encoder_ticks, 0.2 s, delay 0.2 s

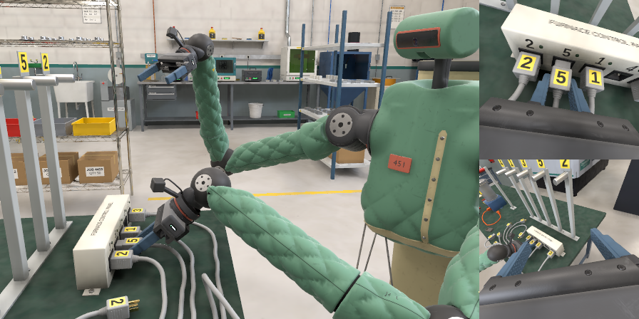R joints 19 65 39 125 -103 90 13, 566 -609 385, 90 12 -43, 14 -99 2, 110. L joints 64 2 -66 94 -152 73 42, 803 -337 42, 63 -47 -62, -60 -80 0, 33. Torso joints 479. Camera 1159 346 433, -68 -69 -25, -72 70 1
2261,2786,2490,3470,874,3069,2194,110,2771,2068,1297,3123,314,2880,2531,33,479

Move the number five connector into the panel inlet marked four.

2260,2786,2488,3467,872,3067,2192,110,2766,2083,1298,3164,313,2908,2544,22,479
